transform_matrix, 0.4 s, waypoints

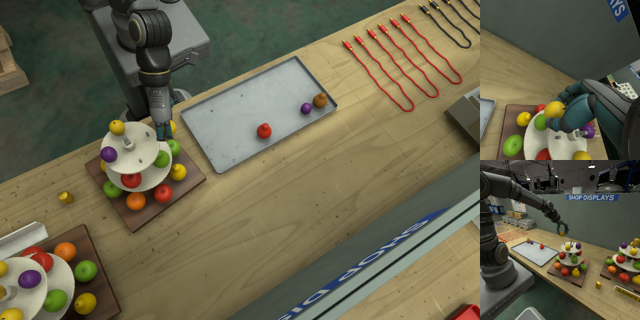R 471 -83 258, 0 1 -100, 86 -51 -1, 29, tips 13 18 104, 18 59 105, 3 59 105. Base. Camera 833 -153 909, -30 24 -92, 51 86 6
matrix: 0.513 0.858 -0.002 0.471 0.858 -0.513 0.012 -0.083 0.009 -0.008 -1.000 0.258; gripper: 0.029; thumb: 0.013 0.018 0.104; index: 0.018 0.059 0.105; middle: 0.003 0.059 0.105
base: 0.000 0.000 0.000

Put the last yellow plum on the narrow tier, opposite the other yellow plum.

matrix: 0.522 0.853 0.002 0.490 0.853 -0.522 0.001 -0.171 0.002 0.001 -1.000 0.244; gripper: 0.014; thumb: 0.014 0.030 0.102; index: 0.018 0.051 0.103; middle: 0.003 0.053 0.103
